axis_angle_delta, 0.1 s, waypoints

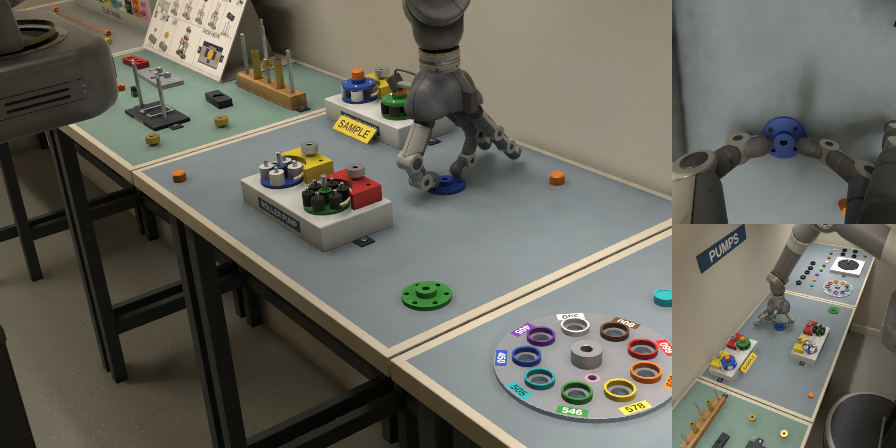R 639 -50 13, 0 0 -100, 99 14 0, 30, tips 0 -28 158, 30 125 157, 0 25 160, -30 124 158. Base. Camera -175 -1113 602, 45 78 -44, 84 -54 -10

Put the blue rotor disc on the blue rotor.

position: 0.0 0.0 0.0; rotation: -0.55 -0.50 -0.67 0.4; gripper: 2.4; thumb: 0.0 0.5 0.0; index: 0.0 0.0 0.0; middle: 0.0 -0.5 0.0; ring: 0.0 0.0 0.0
base: 0.0 0.0 0.0
